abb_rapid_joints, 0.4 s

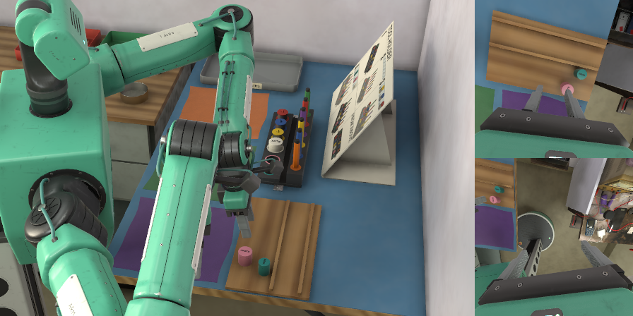R joints 117 77 -71 138 -45 115 -107, 277 -326 334, -8 0 -100, -1 -100 0, 110. L joints 99 15 -104 120 80 -76 90, 433 -31 90, 20 -5 -98, -30 -95 -1, 45. Torso joints 559. Base. Camera 209 -1170 1158, 14 78 -60, 99 -17 0
T_ROB_R: MoveAbsJ [116.9,76.9,-71.0,137.9,-45.3,114.8,-106.9], vmax, fine, tool0;
T_ROB_R: g_MoveTo 110.0;
T_ROB_L: MoveAbsJ [99.4,14.8,-104.1,120.4,79.8,-75.6,89.7], vmax, fine, tool0;
T_ROB_L: g_MoveTo 44.8;
Set_torso [559.0];
Set_base [0.0,0.0,0.0];

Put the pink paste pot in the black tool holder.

T_ROB_R: MoveAbsJ [115.6,76.7,-69.4,137.9,-45.2,115.1,-106.5], vmax, fine, tool0;
T_ROB_L: MoveAbsJ [96.5,9.8,-104.7,117.1,78.9,-74.2,88.8], vmax, fine, tool0;
